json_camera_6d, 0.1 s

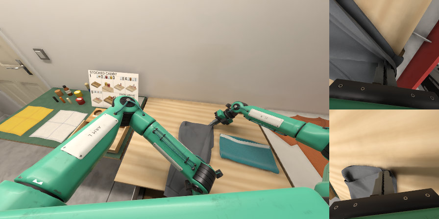R 341 105 789, -50 55 67, 85 47 25, 2. L 131 375 523, 1 69 72, 12 72 -69, 4. Base. Camera 820, 0 -70 -71
{"right": {"position": [0.341, 0.105, 0.789], "rotation": [0.178, -0.693, 0.699, 0.849, 0.467, 0.247], "gripper": 0.002}, "left": {"position": [0.131, 0.375, 0.523], "rotation": [0.993, -0.089, 0.074, 0.116, 0.716, -0.689], "gripper": 0.004}, "base": [0.000, 0.000, 0.000]}

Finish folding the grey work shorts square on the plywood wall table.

{"right": {"position": [0.343, 0.102, 0.791], "rotation": [0.184, -0.700, 0.690, 0.850, 0.466, 0.246], "gripper": 0.003}, "left": {"position": [0.129, 0.378, 0.521], "rotation": [0.993, -0.088, 0.076, 0.116, 0.710, -0.695], "gripper": 0.004}, "base": [0.000, 0.000, 0.000]}
